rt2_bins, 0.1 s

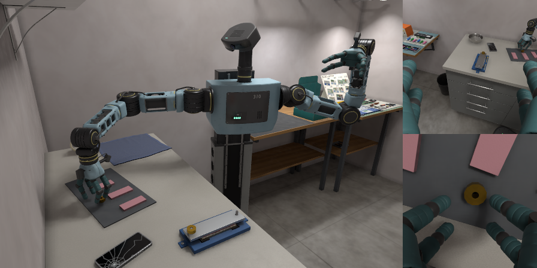R 332 -632 912, 0 0 -100, 58 81 -1, 41, tips 18 -28 131, 19 29 131, -19 27 131, -19 -27 131. L 290 299 1330, 55 -78 -30, -81 -58 4, 112, tips 19 66 131, 19 -66 131, -19 -66 131, -19 66 131. Base. Camera 1184 -394 1440, -92 16 -35, 17 98 -1

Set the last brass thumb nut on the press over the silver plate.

0 128 128 123 128 129 121 163 128 128 128 128 128 128 128 128 128 128 128 128 128 128 128 128 128 128 0 128 128 128 128 128 128 128 128 128 128 128 128 128 128 128
